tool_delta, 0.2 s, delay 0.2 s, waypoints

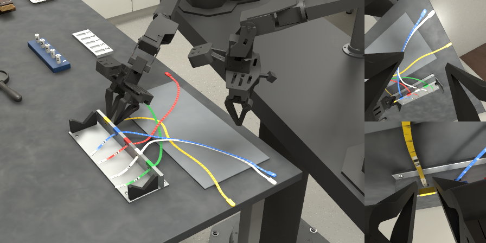R -166 823 1141, -45 81 -37, 65 1 -76, 24. L 127 681 971, -2 100 0, -26 0 -97, 65. Camera 859, 0 59 81, 100 -1 0

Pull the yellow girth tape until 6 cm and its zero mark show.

R508498504499501500500 L500500500500500500500
